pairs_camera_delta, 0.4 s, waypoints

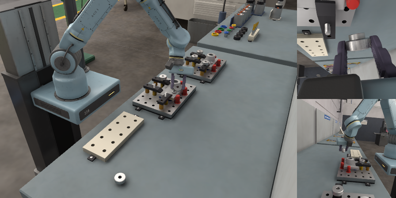R 109 -57 1065, -8 99 15, 98 11 -16, 35. Base. Camera 667, 0 -83 -56

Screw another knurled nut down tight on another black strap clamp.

position x=-46 y=-13 z=+4 rotation rx=-24.6 ry=-3.4 rz=+3.0 grip=-35
